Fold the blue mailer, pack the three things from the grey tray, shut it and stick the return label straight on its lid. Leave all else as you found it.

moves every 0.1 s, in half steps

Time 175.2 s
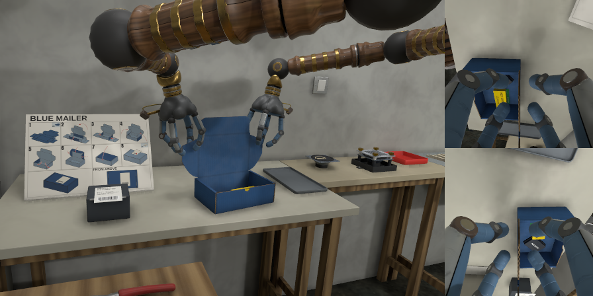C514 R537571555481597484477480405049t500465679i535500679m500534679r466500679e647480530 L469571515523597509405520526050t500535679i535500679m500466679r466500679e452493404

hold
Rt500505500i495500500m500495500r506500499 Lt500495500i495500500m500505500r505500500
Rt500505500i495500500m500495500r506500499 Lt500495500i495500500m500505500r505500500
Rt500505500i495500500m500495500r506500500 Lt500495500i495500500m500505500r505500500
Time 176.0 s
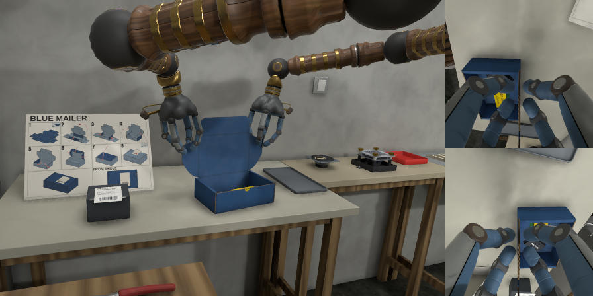C514 R537571555481597484477480405023t500479679i523500679m500522679r480500679e647480530 L469571515523597509405520526025t500521679i522500679m500477679r478500679e452493404

Rt500505500i494500500m500494500r506500500 Lt500495500i494500500m500505500r506500500
Rt500505500i494500500m500494500r506500500 Lt500495500i494500500m500505500r506500500
Rt500505500i494500500m500494500r506500500 Lt500495500i494500500m500505500r506500500
Rt500505500i494500499m500494499r506500499 Lt500495500i493500499m500506500r506500499
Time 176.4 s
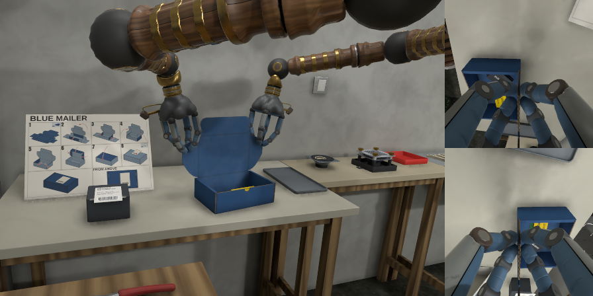C514 R537571555481597484477480405011t500485679i516500680m500516680r486500680e647480530 L469571515523597509405520526013t500515679i515500680m500483679r485500680e452493404

Rt500505500i494500499m500494499r507500499 Lt500495500i493500499m500506500r507500499
Rt500505500i499500499m500499499r501500499 Lt500498499i498500499m500506499r502500499
Rt500505497i491500495m500491495r510500494 Lt500498499i496500498m500503499r503500499
Rt500510493i483499490m499483490r518500489 Lt500492496i488501493m500510494r511500494
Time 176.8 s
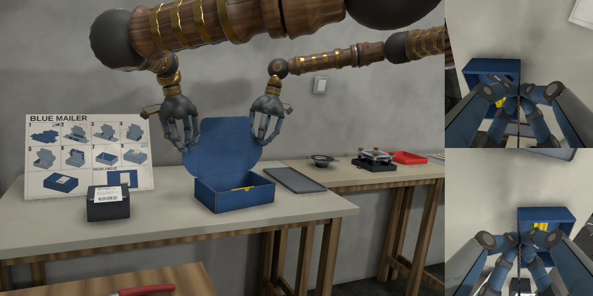C514 R537571555481597484477480405006t500488679i514501679m501514679r488500679e647480530 L469571515523597509405520526008t500514679i514500680m500486680r487501680e452493404

Rt500514490i476499485m499476485r524500484 Lt500487492i480501488m500518489r519499488
Ri479499486m499478486r523500485 Lt500484490i476501484m499522485r523499484
Ri480499487r522501486 Li477501485m499521486r522500485
Lr521500486
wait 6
Ri480498487m498480487
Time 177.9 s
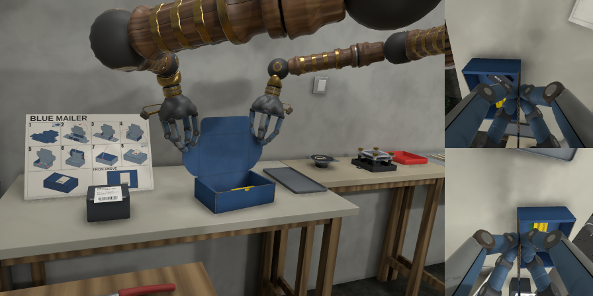C514 R537571555481597484477480405003t500489678i512501678m501512678r489500679e647480530 L469571515523597509405520526004t500511678i512499679m501488678r489500678e452493404

R504498494502508499500 L505496496500490500500i478503486
R506498487502524499500e501490502 L509496490500476500500
R508496482500536500500e511484502 L513496484501466502500
R508496480499538498500 L515496484499462503500e494500483
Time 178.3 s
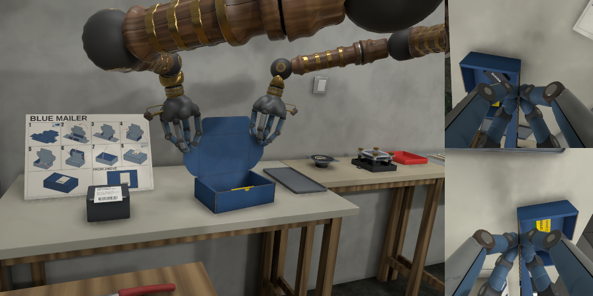C514 R538571553479597489458481411003t500489678i512500678m501512678r489500678e650477530 L471571513520597513402519507004t500512678i512500679m501488678r489501678e450494400

R508496480501538497500 L516496486498460501500e496496489
R506496481502538499500 L515496488500462500500
R503500480500538500500t500514491i481498488m496480488r520502487 L517500487500462500500m497520487r520499487
R501498480501538502500 L519496489503462501500
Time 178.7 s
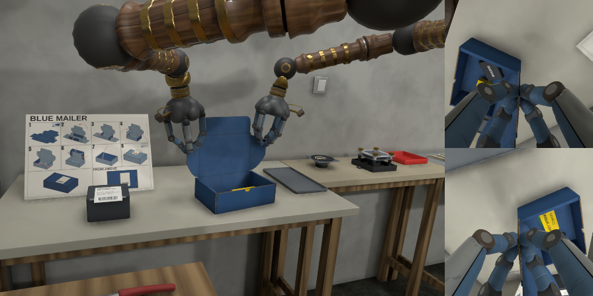C514 R539571549477597496434482427004t500488678i512499678m502512678r490500678e653472531 L473571511515597518404518478004t500512678i512500679m501488678r489501678e448493395

R502498476503538501500 L521498488503462501500
R501498474504540500500 L524498489503462501500e498498494
R499498475503540501500i481499488m495481488 L524498489503462503500
R498498477503538501500 L522498490503462503500
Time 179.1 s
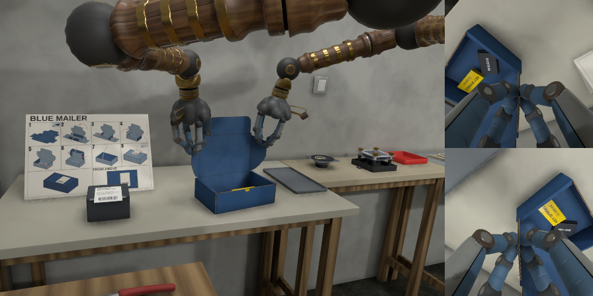C514 R539571545477597505416483449004t500488678i512499678m501512678r490499678e654468530 L477571509506597523414517452004t500512678i512500679m501488678r489501678e447493392

R496498478503538501500 L523498494503462501500
R494500479503538503500e480490499 L524498495503462501500
R494500479503538503500e476490498 L524498495503462501500
R492500479503538501500e471492498 L523498498503462501500
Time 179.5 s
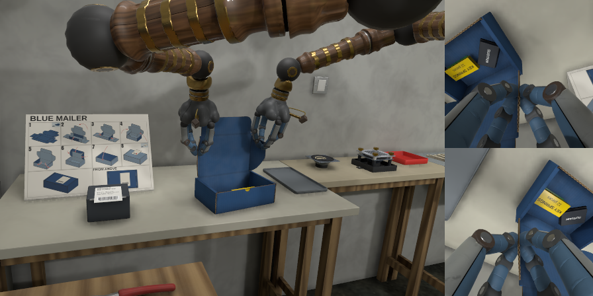C514 R538571541478597514405482475003t500488678i512500678m501512678r489499678e651464530 L481571508498597525432517429004t500512678i512500679m501488678r489501678e447494392

R492500479503538501500 L523500498504462500500m496519488
R492500479503538503500 L525500497504464500500
R492500479504538505500m494481488 L524502495504464500500e508512516
R492502479505536507500 L525502497507462502500e508510516
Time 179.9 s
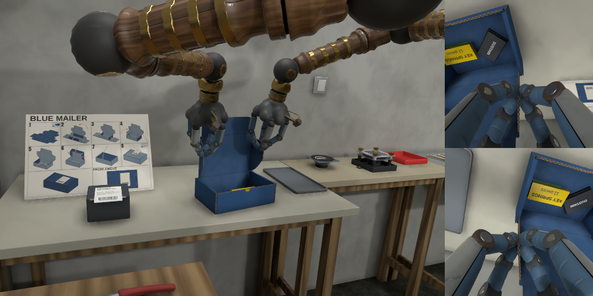C514 R536571537481596522402480503003t500488678i512500678m501512678r489499678e646463530 L485571507491596527455520413004t500512678i512500679m500488678r489501678e448496393

R492504477505536507500 L523502498510462503500e509518514
R492504479507538506500 L525502497510464503500
R494506477510536509500 L524506495512466504500
R495510476512532510500e476518498 L523510494517468505500
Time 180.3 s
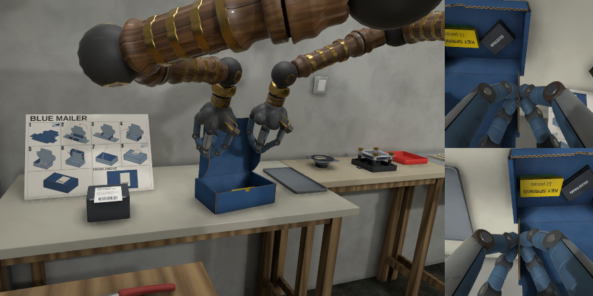C514 R534573533483593533408473528003t500488678i512500678m501512678r489499678e641466529 L489573507480593531479527406004t500512678i512500679m500488678r489501678e450501395

R503516473518524515500e478520498 L524514485522476509500
R510522469526514518500 L523520475529486515500
R516528468531506521500t500515491i482497489r521503487 L521526471532494518500
R517534470533504520500 L519532472533498520500t501485491i478504486e506548459
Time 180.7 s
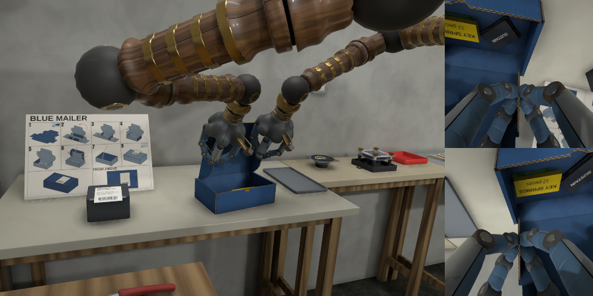C514 R536577527475582552416455530003t500488678i512500678m501512678r489499679e639471529 L493577503468582548484545412004t500512678i512500679m500488678r489501678e451510390

R516538473535502519500 L518536474534500522500e511552460
R516538475535498519500 L516536475534500522500e513554459
R517540477536494517500 L514536474532504522500e511548462
R519540482536490512500 L510536475528510524500
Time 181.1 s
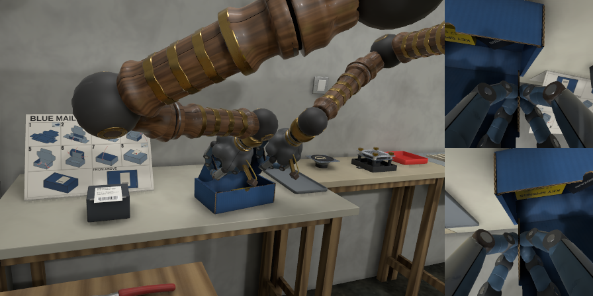C514 R539584523464562570422438514003t500489678i512500678m500512678r489499679e635484528 L496585498457562566474562426004t500512678i512500679m500488678r489501678e453521381

R519536487536486506500 L505534479523516528500
R518534491534482500500e487556488 L501530480517518530500
R515526494527484498500e505552492 L501522485511514524500
Re507530495 L502508493504508511500
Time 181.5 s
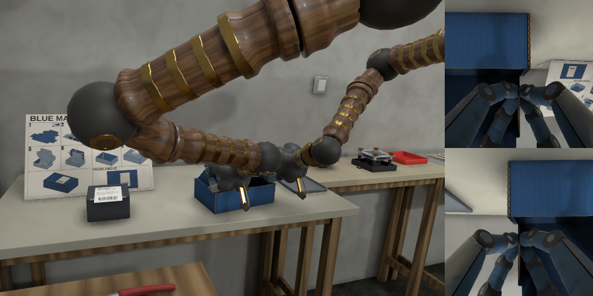C514 R542590521455546577423437492003t500489678i512500678m500512678r489499679e633495526 L496590495456546577455563437004t500512678i512500679m500488678r489501678e453524375

R506502500504498499500
hold
R502500499
Rt500515490i482496489m493481487
Rt500508495i491498495m496490494r511502494
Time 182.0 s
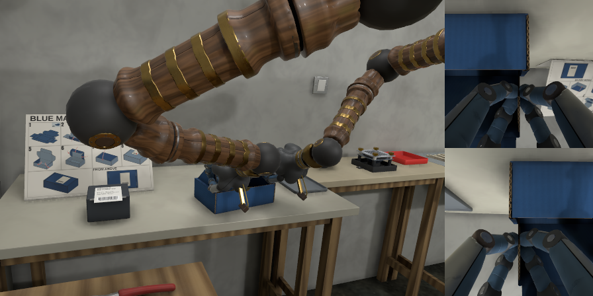C514 R542590522455545577423437492005t500488678i513501678m501513678r488499679e633496526 L495590495456546577454563437004t500512678i512500679m500488678r489501678e453524375

Rt500500501i499500500m501500500r501500500
Rt500499500i501500500m500501500r499500500
Rt500499500i501500500m500501500r499500500 Lt501485491i478505486
Rt500498499i502499499m499501499r498500499
Rt500497499i503499499m499502499r498500499
R502500499t500491500i510499500m499509500r489501499
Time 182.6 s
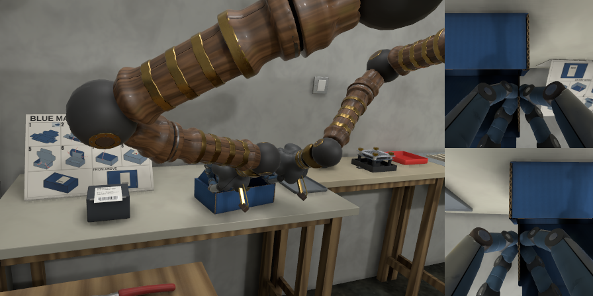C514 R542590522455545577423437492010t500485678i515501678m500515678r486499679e633496526 L495590495456546577454563437004t500512678i512500679m500488678r489501678e453524375

Rt500487500i511499501m500511500r486501499
Rt500489500i508500501m500508501r488501500
Rt500497501i503500501r496500501
hold
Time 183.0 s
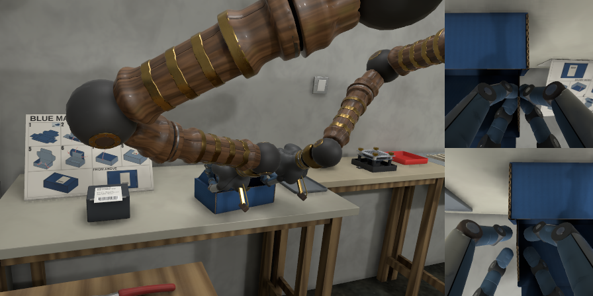C514 R542590522455546577423437492031t500473678i525500678m500524679r473500678e633496526 L495590495456546577454563437004t500512678i512500679m500488678r489501678e453524375

hold
Rt500501500
Rr501500500
R508494488501502502500
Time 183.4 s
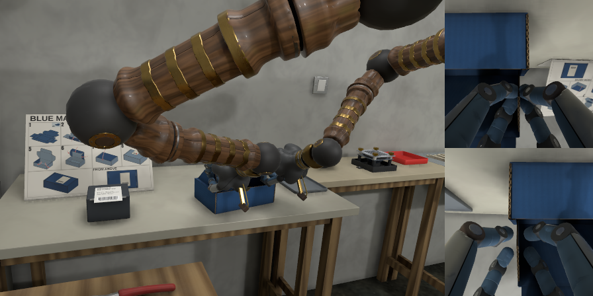C514 R542590521455545577423437492030t500475679i525500679m500524679r475500679e633496526 L495590495456546577454563437004t500512678i512500679m500488678r489501678e453524375

R517486470500506506500 Lt501485491i478506486m496519488
R527478458496506512500
R535472457488504515500e536506506
R542472474480496514500e563474515
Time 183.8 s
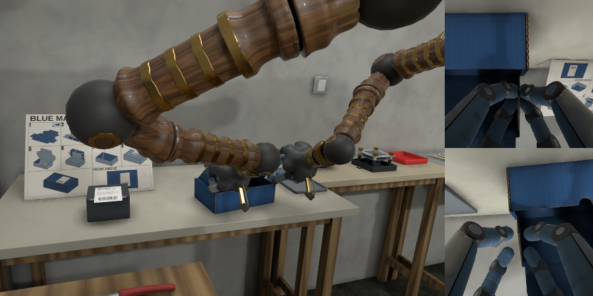C514 R548585513453547575428431498030t500475679i525500679m500524679r475500679e637499526 L495590495456546577454563437004t500512678i512500679m500488678r489501678e453524375

R544472499474486512500e596440522
R549472516471482509500e612414520
R550474520469480507500e620400513
R547474519469478509500e627402502
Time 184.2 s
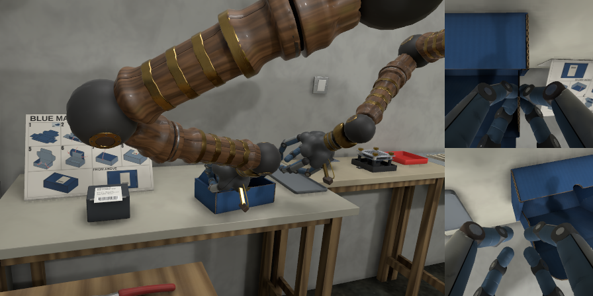C514 R557580515441557557433426505030t500475679i525500679m500524679r475500679e660482530 L496590495456546577454563437004t500512678i511500679m500488678r489501678e453524375

R545474518471476509500
R546472519470476507500
R546472519469478507500
R537480514474482505500
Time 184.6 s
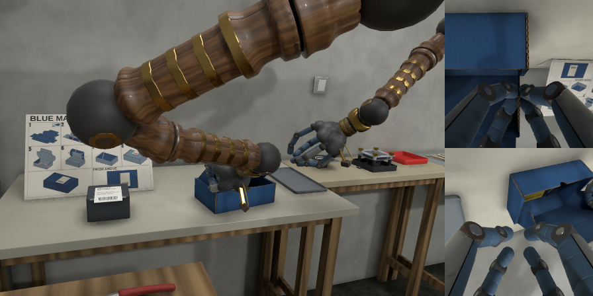C514 R566575518431564534436424511030t500475679i525500679m500524679r475500679e686464526 L496590495456546577454563437004t500512678i512500679m500488678r489501678e453524375

R521490505 Lt501485491i478507486r521498487
hold
hold
hold
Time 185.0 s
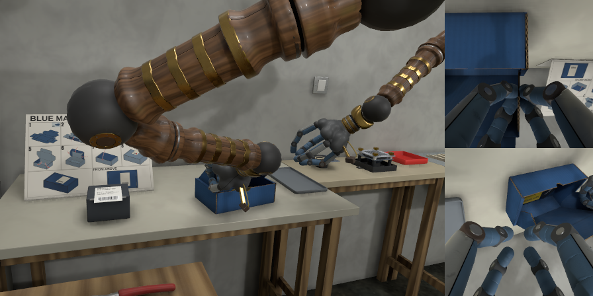C514 R567574518430564530436424512030t500475679i525500679m500524679r475500679e691461524 L496590495456546577454563437004t500512678i511500679m500488678r489501678e453524375

hold
R486474503493498488500t500498500i503500500m500503500r497500500e455436504
R470450507485498476500t500492500i509500500m500509500r492500500e413374500
R462442506483498472500t500487500i514500500m500514500r486500500e394354490
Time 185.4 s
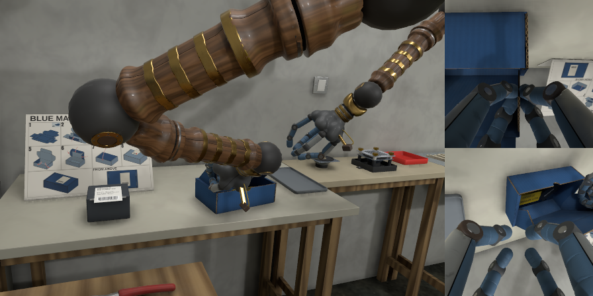C514 R564568520437574525428433516040t500470679i529500679m500529679r471500679e683448524 L496590495456546577454562437004t500512678i511500679m500488678r489501678e453524375

R463444503486498473500t500484500i517500500m500517500r483500500e388360475
R470450500487498477500t500483499i518500500m500518500r482500500e398376467
R479464501489498483500t500483499i518500500m500519500r481500500e417408467
R486474503493500488500t500483500i519500500m500519500r481500500e439438473
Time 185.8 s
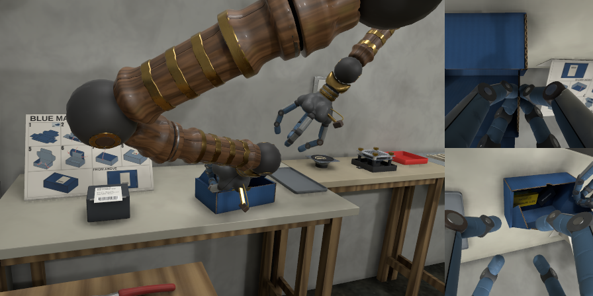C514 R558560520449584517418446521083t500448678i551500679m500551679r449500679e663423518 L496590495456546577454563437004t500512678i512500679m500488678r489501678e453524375

R488476502494500489500t500484500i517500500m500517500r483500500e458458479
R488476502494500489500e476476487
R486478503494498489500t500495500e488492496
R484478502493498488500m500502500e485498499
